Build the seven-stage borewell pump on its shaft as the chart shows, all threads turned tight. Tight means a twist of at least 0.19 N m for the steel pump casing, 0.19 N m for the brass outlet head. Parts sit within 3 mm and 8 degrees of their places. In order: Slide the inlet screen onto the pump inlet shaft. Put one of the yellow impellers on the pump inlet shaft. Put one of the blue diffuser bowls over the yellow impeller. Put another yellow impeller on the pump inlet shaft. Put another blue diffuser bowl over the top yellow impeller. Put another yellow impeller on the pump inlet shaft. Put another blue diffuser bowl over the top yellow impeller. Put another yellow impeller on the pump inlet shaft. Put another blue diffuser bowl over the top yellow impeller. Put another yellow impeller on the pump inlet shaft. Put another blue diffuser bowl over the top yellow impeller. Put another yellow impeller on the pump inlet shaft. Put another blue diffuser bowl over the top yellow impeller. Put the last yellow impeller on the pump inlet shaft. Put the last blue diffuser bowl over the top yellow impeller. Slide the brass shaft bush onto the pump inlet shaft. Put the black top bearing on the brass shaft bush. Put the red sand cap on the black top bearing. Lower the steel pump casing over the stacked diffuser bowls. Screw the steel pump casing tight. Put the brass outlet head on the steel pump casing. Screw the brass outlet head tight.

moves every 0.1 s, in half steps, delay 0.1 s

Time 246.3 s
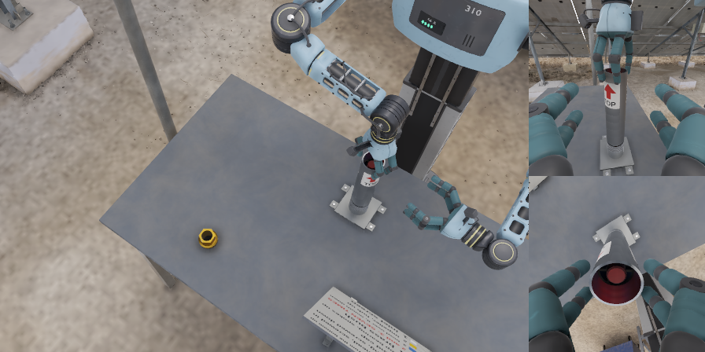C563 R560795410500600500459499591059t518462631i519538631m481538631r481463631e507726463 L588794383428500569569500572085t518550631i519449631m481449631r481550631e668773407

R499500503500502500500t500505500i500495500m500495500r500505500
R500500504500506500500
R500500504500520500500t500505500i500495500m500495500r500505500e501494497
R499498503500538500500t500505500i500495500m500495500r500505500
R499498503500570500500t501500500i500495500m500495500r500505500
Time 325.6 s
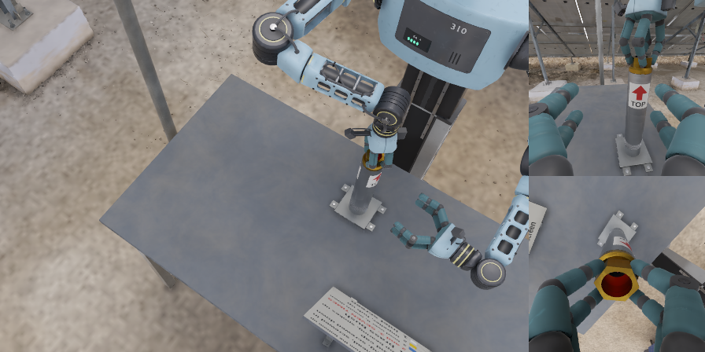C563 R561787409500600500508500600026t519479630i519522630m481520630r481479630e496721450 L579794371427500569569500573085t518550631i519449631m481449631r481550631e659773396

R499498503500630500500
R500498504500630500500i500482494
R500498504500630500500
R500498504500630500500e500516504
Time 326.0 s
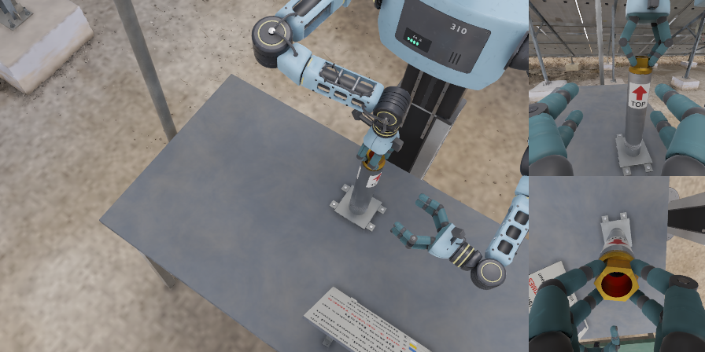C563 R561787409500600500576500565026t519479630i519522630m481519630r481479630e496724450 L579794371427500569569500573085t518550631i519449631m481449631r481550631e659773396

R500498504500628500500
R500498504500628500500
R500498504499630498500
R500498504499630498500e502518506
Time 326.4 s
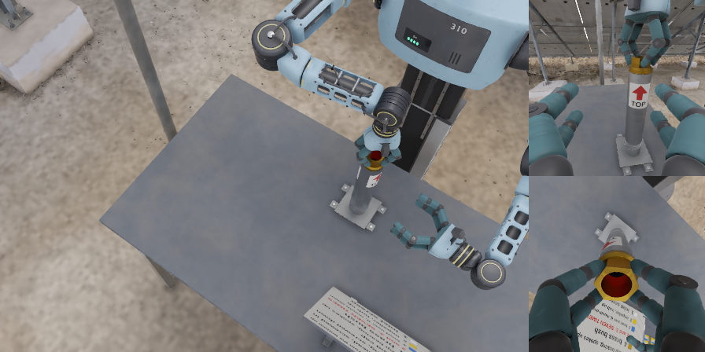C563 R560787409500600500600500494026t519479630i519521630m481519630r481479630e497727451 L579794371427500569569500573085t518550631i519449631m481449631r481550631e659773396

R502498503500630500500
R502498503500630500500
R502498503500630500500
R502498503500630500500
